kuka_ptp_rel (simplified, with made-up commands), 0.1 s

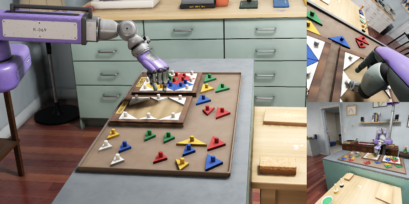R joints 2 84 19 -24 -55 43, 645 -72 68, 0 0 -100, 81 -59 0, 7, tips 15 30 122, 15 68 123, 7 35 81, -8 29 73, -18 31 65. Torso joints 701. Base. Camera 631 -1771 688, -1 93 -37, 100 -2 -6

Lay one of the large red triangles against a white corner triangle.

PTP_REL {A1 2.48, A2 0.19, A3 14.3, A4 6.61, A5 2.30, A6 -11.96}
GRIP(6.8)
SET_middle({middle_x 0.0, middle_y 0.2, middle_z 1.2})
SET_little({little_x -0.2, little_y 0.5, little_z 0.9})
